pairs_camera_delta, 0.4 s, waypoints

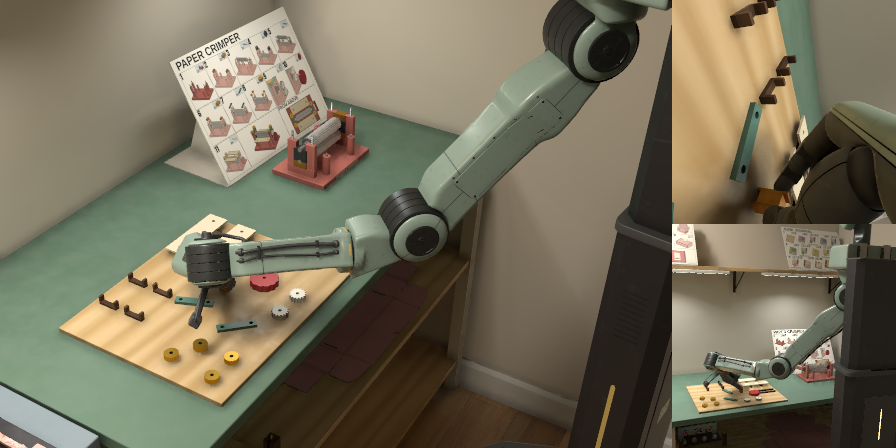R -214 102 1752, 41 29 86, -79 -35 50, 4, tips 19 39 148, 21 72 149, 8 53 86, -13 49 76. Base. Camera 1099, 3 -83 -55

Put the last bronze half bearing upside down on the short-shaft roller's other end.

position x=+10 y=-55 z=-5 rotation rx=-3.9 ry=+2.2 rz=+6.1 grip=-4 thumb thumb_x=+2 thumb_y=+14 thumb_z=-4 index index_x=+2 index_y=-14 index_z=-4 middle middle_x=+0 middle_y=+0 middle_z=-6 ring ring_x=+0 ring_y=+1 ring_z=-5 | base forward=+0 left=+0 turn_left=+0.0
